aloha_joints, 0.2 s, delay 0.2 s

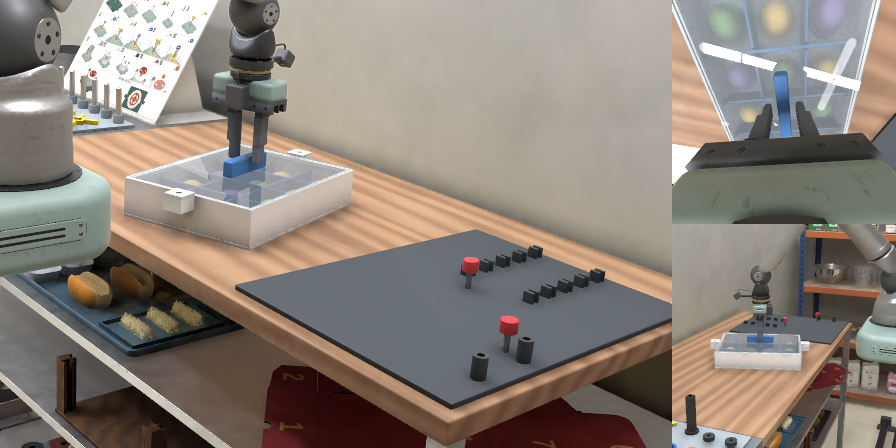R joints -28 38 -13 110 14 34 -13, 503 150 97, 0 0 -100, 33 -94 0, 34. Torso joints 589. Base. Camera -457 -1086 499, 65 69 -31, 74 -66 8
[-0.491, 0.656, -0.224, 1.919, 0.247, 0.592, -0.228, 0.31, 0.589, 0.000, 0.000, 0.000]

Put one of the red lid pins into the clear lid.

[-0.407, 0.585, -0.238, 1.940, 0.220, 0.641, -0.303, 0.31, 0.589, 0.000, 0.000, 0.000]
